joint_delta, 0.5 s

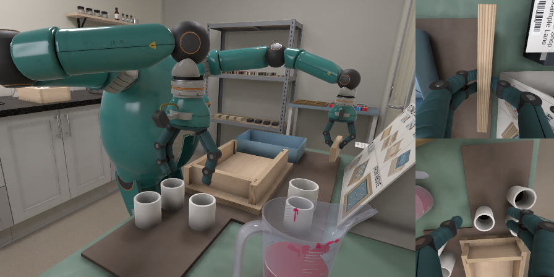R joints 47 91 -28 113 97 -96 -141, 375 -396 1008, -1 0 -100, -100 4 1, 71, tips 0 -45 145, 12 43 146, -12 43 146. L joints 104 42 -112 50 -56 72 16, 617 245 936, 0 0 -100, 100 -8 0, 11, tips 0 14 144, 12 -15 146, -12 -14 146. Torso joints 481. Base. Camera 631 -789 1214, -46 84 -28, 88 48 3

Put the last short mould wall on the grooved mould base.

R500501501500501500500501t500500500i500500500m500500500 L587561488661491502475489t500471482i500524488m500524487
